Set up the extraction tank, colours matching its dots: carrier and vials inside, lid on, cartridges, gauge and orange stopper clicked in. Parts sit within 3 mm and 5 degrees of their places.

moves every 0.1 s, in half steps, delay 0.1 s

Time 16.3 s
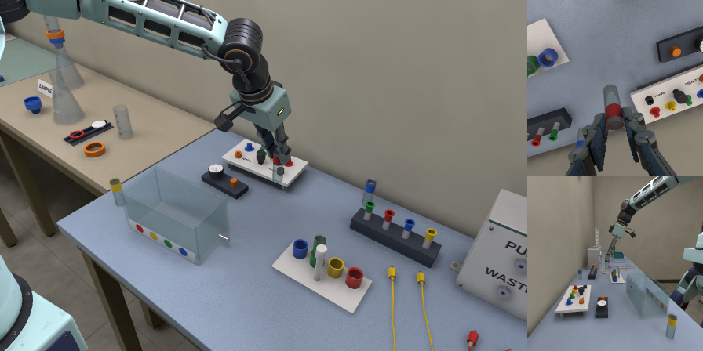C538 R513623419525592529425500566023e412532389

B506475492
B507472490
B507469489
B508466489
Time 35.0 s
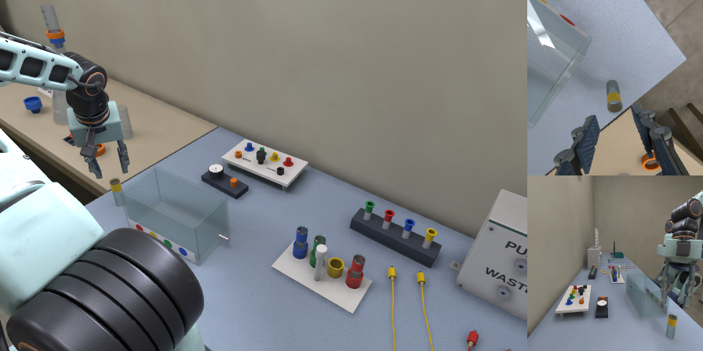C538 R414643429488595530408500461047e407532333

hold
hold
R499514503
R498530507
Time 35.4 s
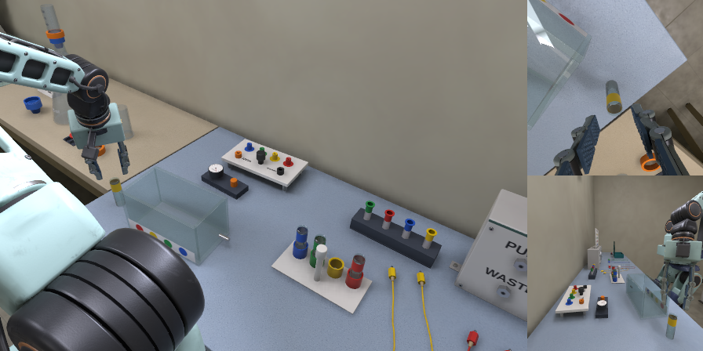C538 R414643429487595530408500461047e407532334

R497542509
R495544510
R496536508
R497526505
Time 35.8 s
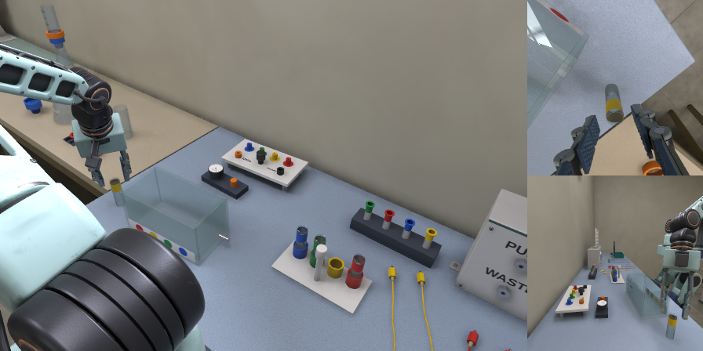C538 R413651431487595530408500461047e407537337

R499512503
hold
hold
R500500500
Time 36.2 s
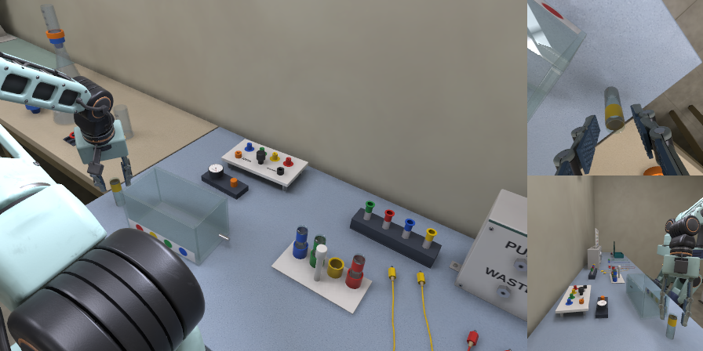C538 R413654431487595530408500461047e407540338

R500500500500500500472
hold
R500500500
hold
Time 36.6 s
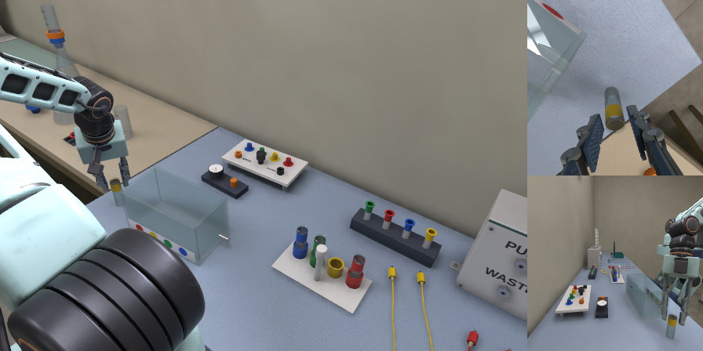C538 R413654431487595530408500461030e407540338

hold
hold
R500498500
R500482500
R500464500500502500500
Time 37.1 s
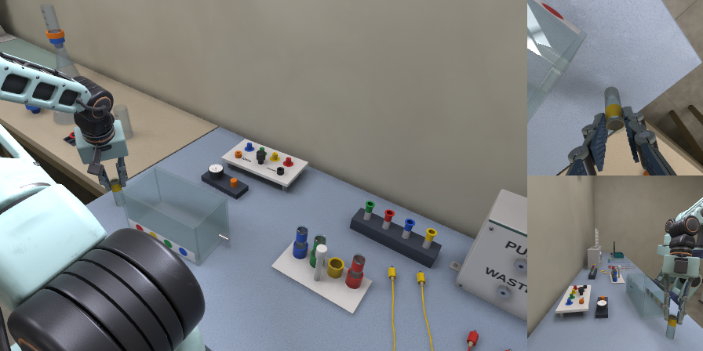C538 R413654431487595530408500461023e407540338

R502448499500508500500
R506434498500516500500
R515416495500524500500
R526406490500530500500
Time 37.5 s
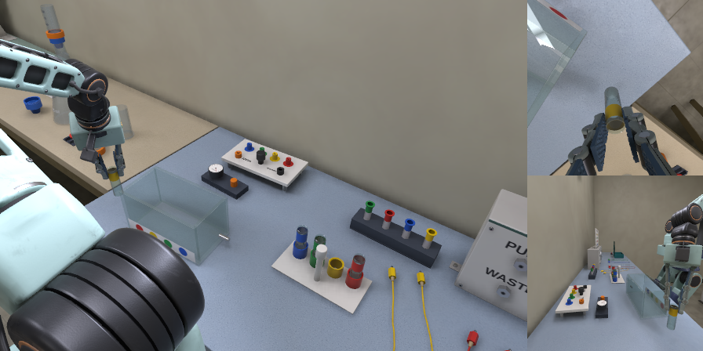C538 R414644431489594531406500467023e406534334

R543408482500532500500
R560418477500534500500
R575432470498534501500
R585446465497534499500
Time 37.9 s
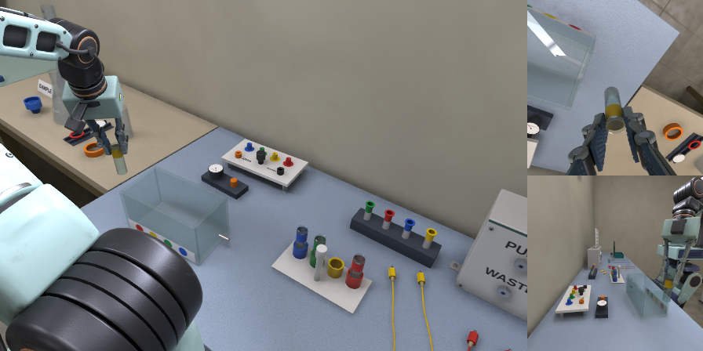C538 R422624428496594533401500489023e406526325

R595464462497532499500
R599476461499534498500
R601486460500534500500
R600494458500532500500
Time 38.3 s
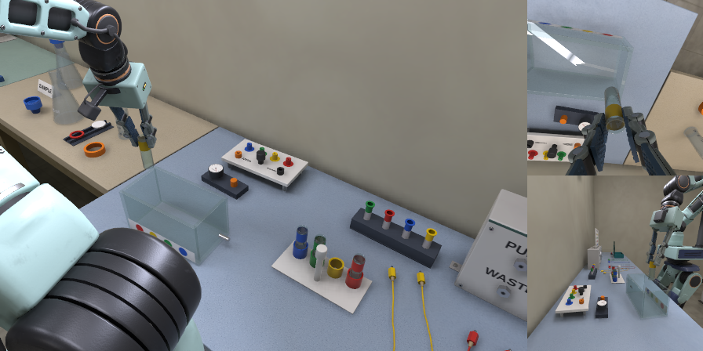C538 R442615420504594533401500515023e409519320

R602500458499534498500
R600500458497534499500e504504511
R603500460497534499500
R603502460499534498500
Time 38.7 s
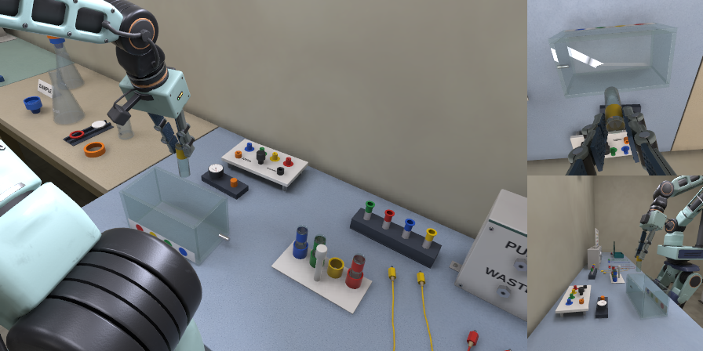C538 R464614411512594531408499539023e411517321

R602502458499534498500
R601500456499534498500
R602500458500534500500e518504536
R601500460500532500500
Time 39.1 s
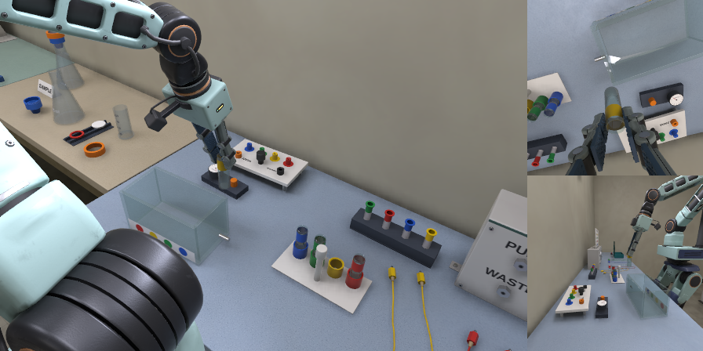C538 R486614402520594526420500561023e415516326

R600502458497532499500
R598502459499534498500
R600506458499534498500e535512552
R600512458500534500500e541516556
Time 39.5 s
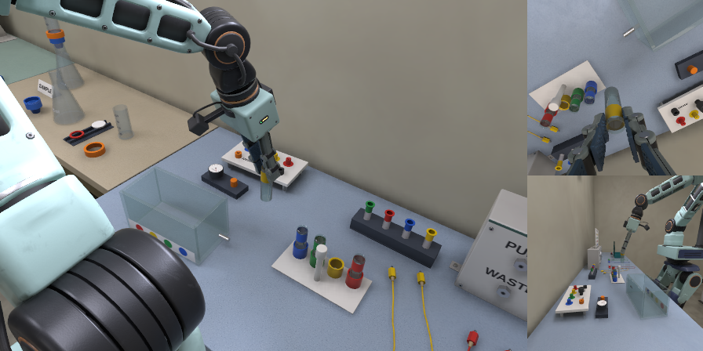C538 R508614393525595521438500578023e421517335

R599520461500534500500
R593530463499532498500
R587546464499532498500
R578562467499534498500
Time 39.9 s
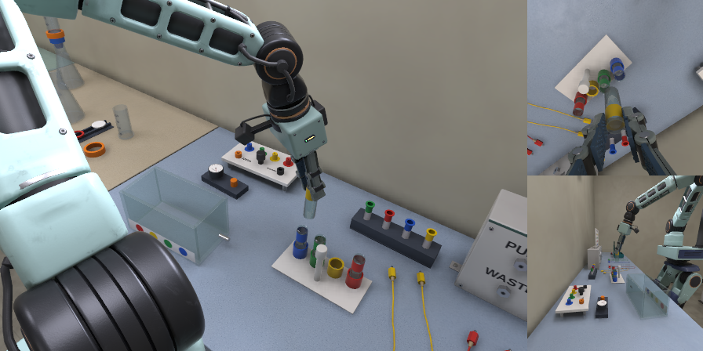C538 R529619385529595513459500591023e432520348

R559576475499532498500
R539582484499528498500e532560555
R518572490502520499500e516552539
R505552496502512499500e509534522
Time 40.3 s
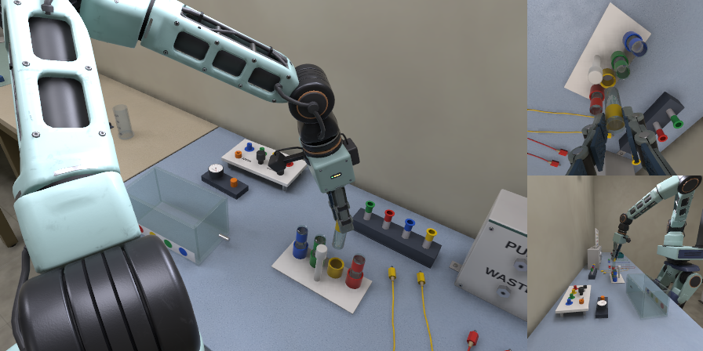C538 R543635379532595505482501598023e442531362

R500528500500506500500e503516510
hold
hold
hold
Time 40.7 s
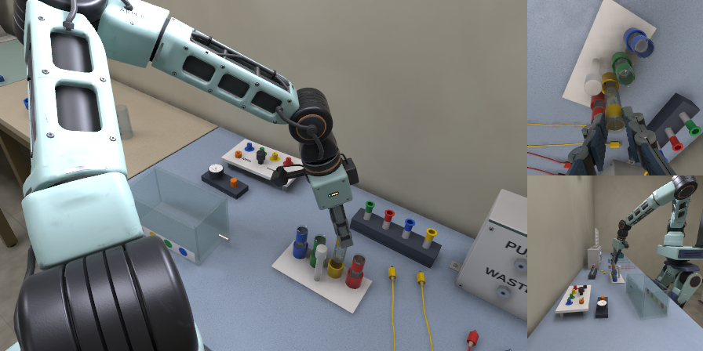C538 R544642379532595504488500599023e444536365

hold
hold
R497504499
R497508497
R497508497
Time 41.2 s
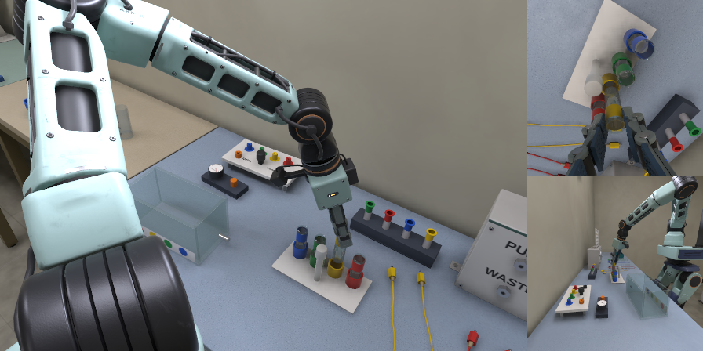C538 R543642379532595504488500599023e444536365

R497508499
R498510501501500502500
R500510500
R502510499
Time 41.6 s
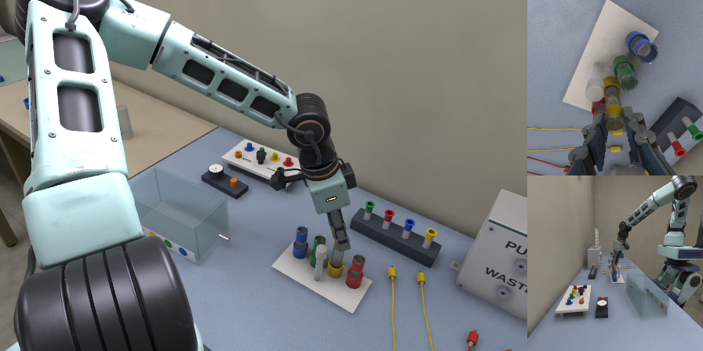C538 R543644378531595504488500599023e444536365

R500510500
R500510500
R500510500
R500510500
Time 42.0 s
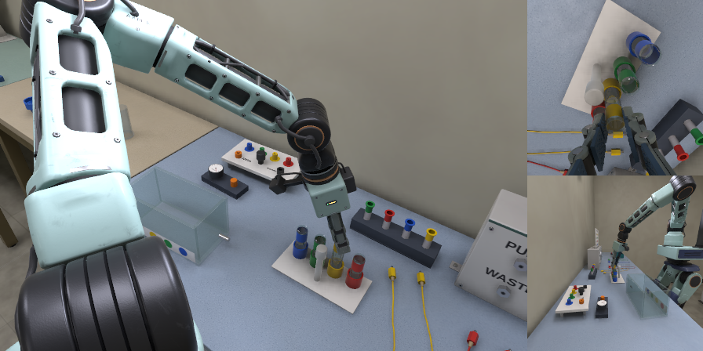C538 R543647378531595504488500599023e445537366

R500508500
R500508500
R500510500
R500510500
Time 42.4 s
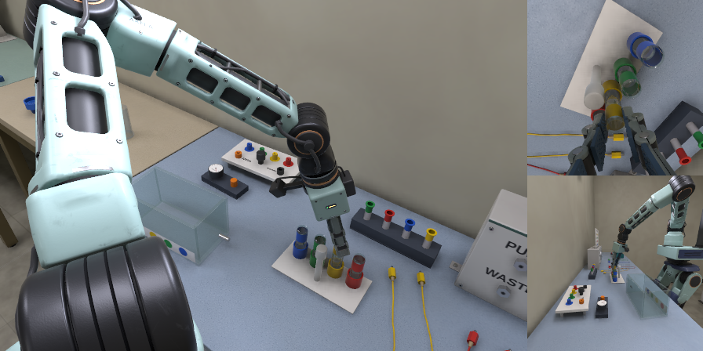C538 R543649378531595504488500599023e446538367

R500510500
R500510500
R500510500
R500510500
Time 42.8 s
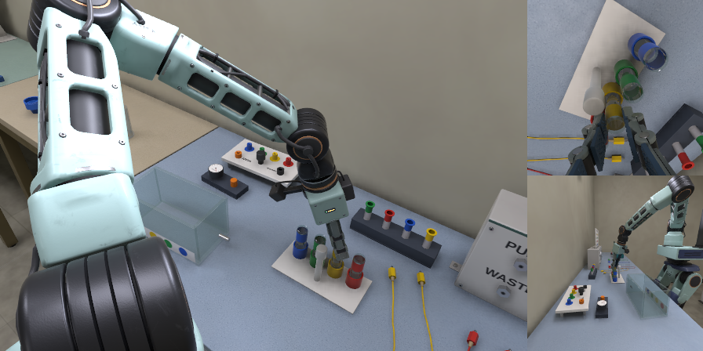C538 R543651378531595504488500599023e446539367

R500510500
hold
hold
hold
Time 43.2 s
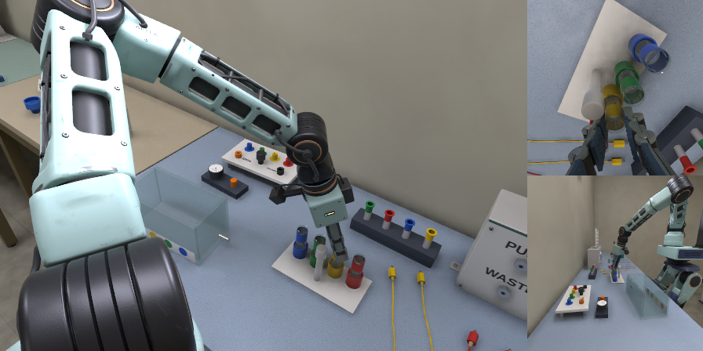C538 R543652378531595504488500599023e447540368

R500500500500500500510
R500500500500500500507
hold
hold
R497490499
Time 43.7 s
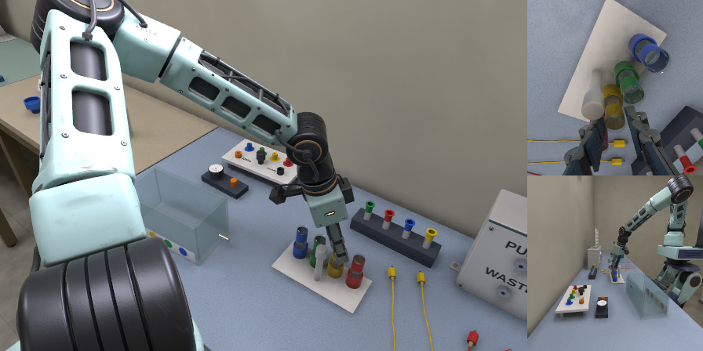C538 R543652378531595504488500599030e447540368

R494470500
R489456497501494502500
R486454494499482504500
R482462491498472507508
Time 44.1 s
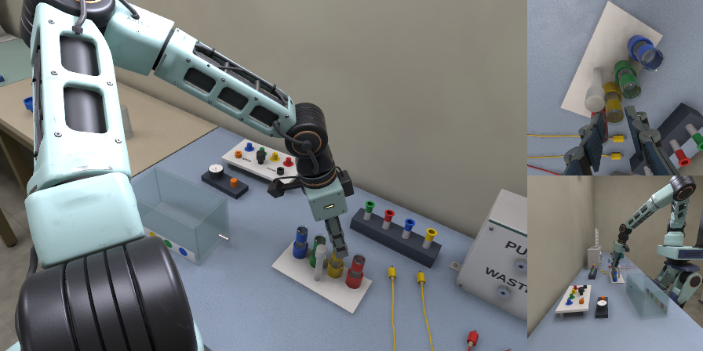C538 R542647378531595505486499599030e445536366

R481470491498466507500
R480476489496464508500
R479476488496462508500
R479478486496462508500
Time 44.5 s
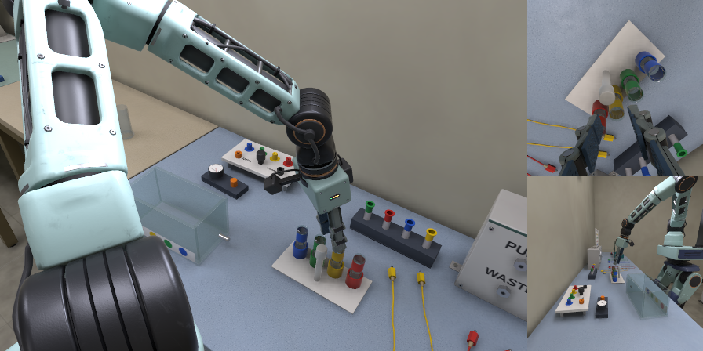C538 R538640376524596510463500593039e446526360

R479480488494464508500
R482488489494470506500
R489500493497480505500
R492506496499488503500
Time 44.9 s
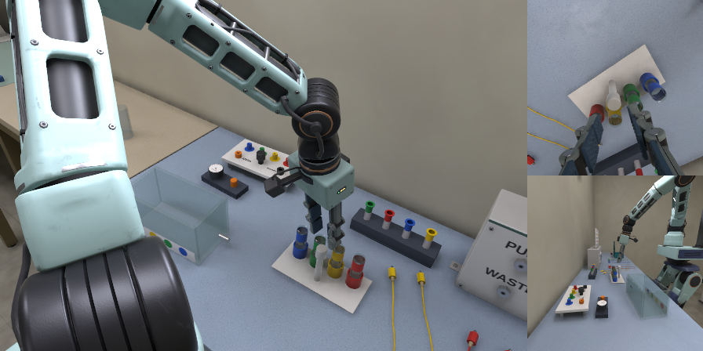C538 R533636373517598512440500580038e449518356

hold
R498502501
hold
hold
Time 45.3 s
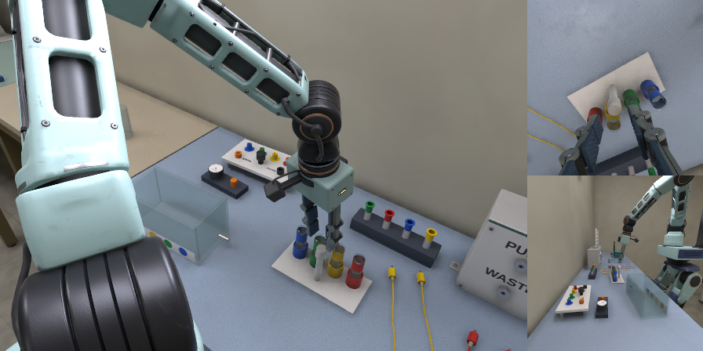C538 R532636373515598512436500576038e450518356

R503516501
R503532503
R506544505
R505546503
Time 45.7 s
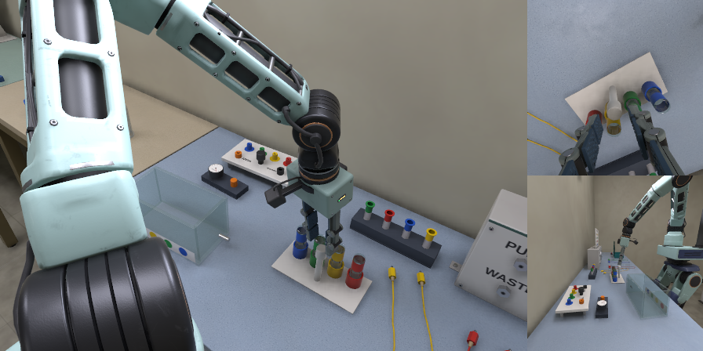C538 R533641374515598512436500576038e452520358

R503540501
R503530501
R503516501
hold
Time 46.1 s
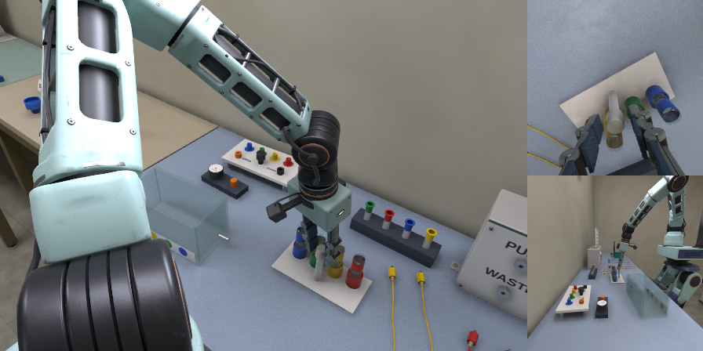C538 R534649374515598512436500577038e455525362

hold
hold
R500500500500500500462
hold
hold
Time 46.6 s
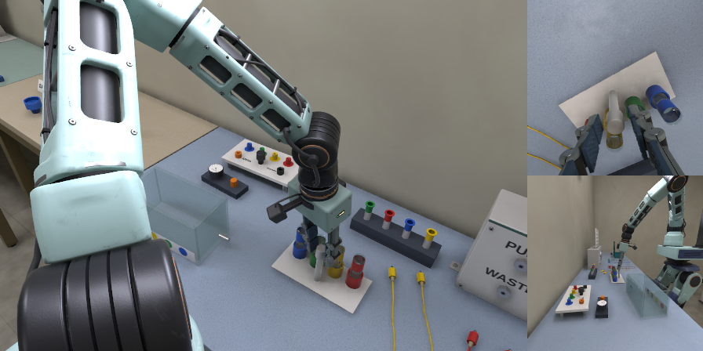C538 R534649374515598512436500577035e455525363

hold
hold
hold
hold
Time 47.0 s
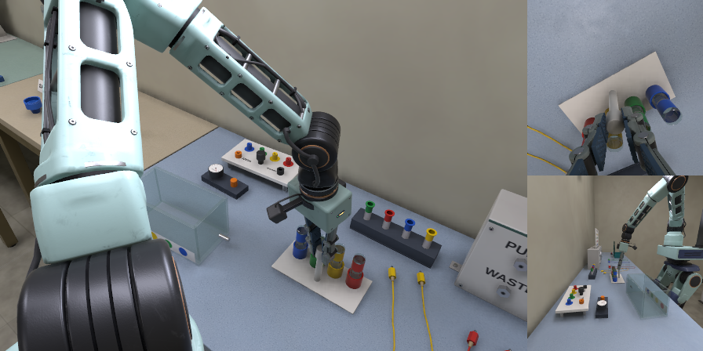C538 R534649374515598512436500577022e455525363

hold
R500490500
R500476500
R500464500500494500500
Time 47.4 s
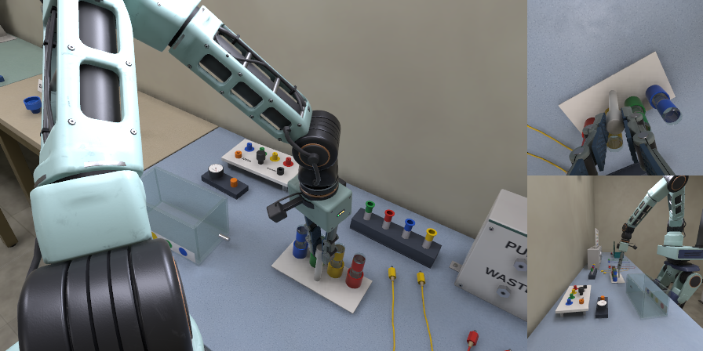C538 R534648374515598512436500577021e455525362

R500460500500484500500
R498462501500476500500
R493462504500470500500
R489462505500466500500
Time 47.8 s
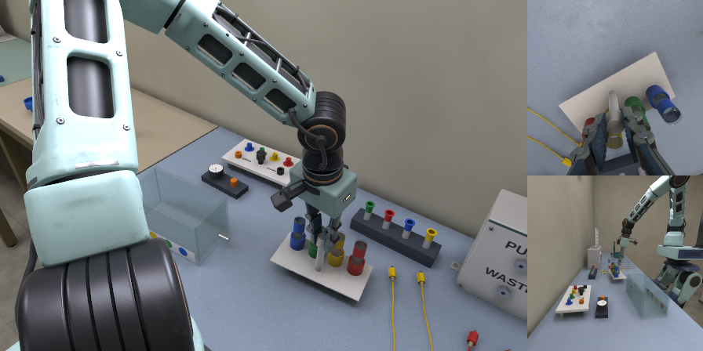C538 R534640374513598514426500567021e454519358

R487462506502462499500
R484462509502462499500
R480464510500462500500e492476475
R477466513500464500500
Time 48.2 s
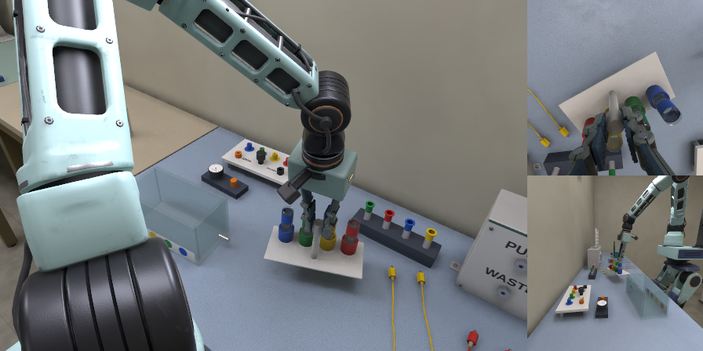C538 R530632376508598517410500544021e454512352

R473470515500464500500
R473472515500462500500
R471474515500462500500
R470474518503462501500
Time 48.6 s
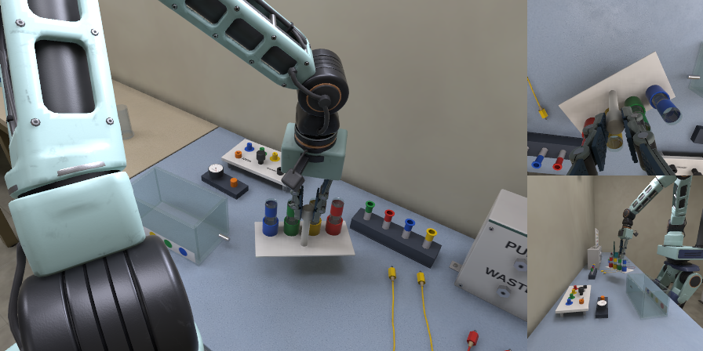C538 R525625379503598518401500517021e453507347

R469478516503464501500
R467480516500464500500
R466480517500462500500
R466482519500462500500
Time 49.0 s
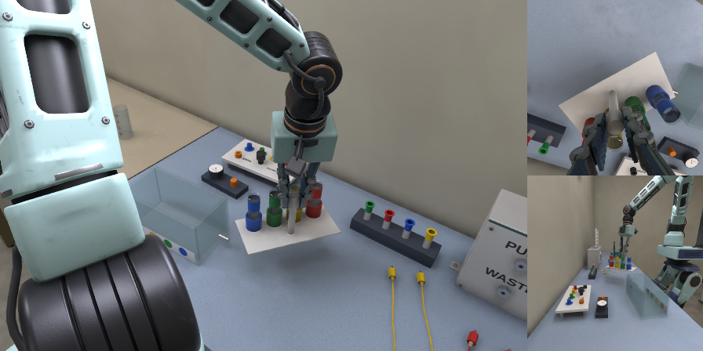C538 R518621382498598518401500489021e452503342

R466484519503462501500
R464484518502462499500
R466484517500464500500
R464486520501464502500
